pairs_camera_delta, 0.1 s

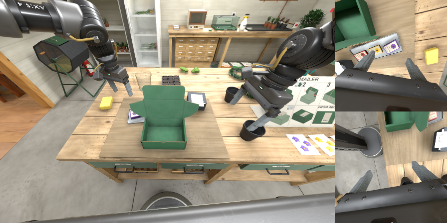R 262 6 393, -21 67 71, -8 -73 67, 110. L -222 -100 551, 7 66 75, -90 -27 33, 86. Base. Camera 580, 0 -68 -74

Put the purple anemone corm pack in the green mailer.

R: position x=+0 y=+0 z=+0 | L: position x=-6 y=-12 z=+18 rotation rx=-1.0 ry=-11.7 rz=-13.8 | base forward=+0 left=+0 turn_left=+0.0
